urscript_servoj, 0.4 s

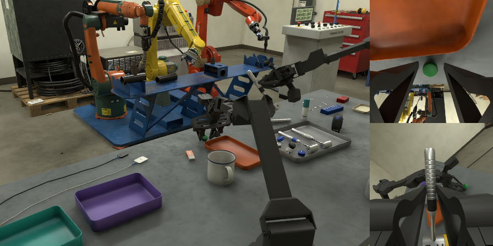R joints 29 20 96 102 46 99, 490 -73 223, 27 95 -17, 75 -32 -58, 15. L joints 37 53 49 -11 47 20, 611 85 19, 48 -20 -85, 38 92 1, 41. Camera -165 997 582, 64 -66 -39, -72 -70 1
servoj([0.4987, 0.3456, 1.6816, 1.7845, 0.8031, 1.7246]) # right
rq_move(196) # right
servoj([0.6510, 0.9327, 0.8606, -0.1865, 0.8263, 0.3446]) # left
rq_move(95) # left

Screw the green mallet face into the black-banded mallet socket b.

rq_move(235) # right
servoj([0.6509, 0.9620, 0.8160, -0.1839, 0.8380, 0.3446]) # left
